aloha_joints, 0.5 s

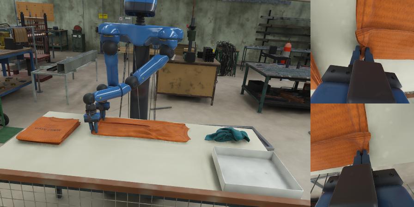R joints 1 -22 134 0 -112 -1, 283 -219 20, 0 0 -100, 0 -100 0, 6. L joints -48 50 34 -5 -89 -131, 489 -215 15, 1 13 -99, 0 99 13, 18. Torso joints 646. Base. Camera 1822 242 736, -94 -5 -35, -7 100 6
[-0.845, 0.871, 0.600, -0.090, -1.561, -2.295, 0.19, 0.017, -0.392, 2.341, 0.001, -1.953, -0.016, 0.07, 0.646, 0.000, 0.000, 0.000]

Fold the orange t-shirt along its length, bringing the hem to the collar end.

[-0.839, 0.859, 0.618, -0.096, -1.581, -2.302, 0.07, 0.018, -0.390, 2.340, 0.002, -1.954, -0.017, 0.04, 0.646, 0.000, 0.000, 0.000]
